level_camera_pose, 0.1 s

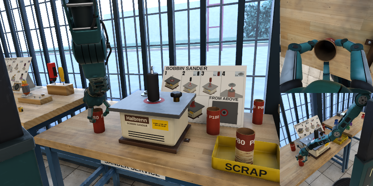R -238 359 938, -9 91 41, 67 36 -65, 53, tips 0 -34 152, 31 18 152, -30 17 152. Base. Camera 1168, -2 27 96, 100 8 0
R441590485491591541567536435053t500500500i500500500m500500500 B500500500

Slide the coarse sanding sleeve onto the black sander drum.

R441589485491591541567536435037t500509498i488493496m512493496
